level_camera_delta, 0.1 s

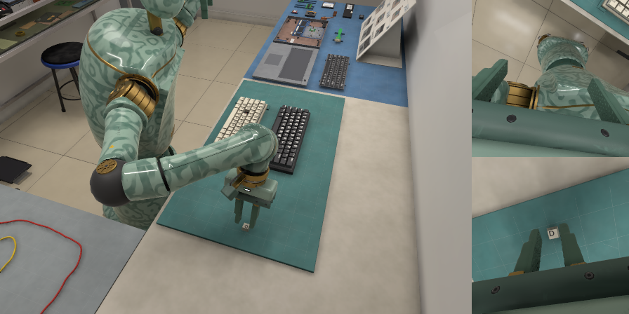R 23 644 436, -9 97 -23, -92 0 39, 26. L -96 404 1122, 0 100 0, -7 0 -100, 110. Base. Camera 697, 0 70 71, 100 0 0

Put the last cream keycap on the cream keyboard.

R499513499500499500500 L500500500
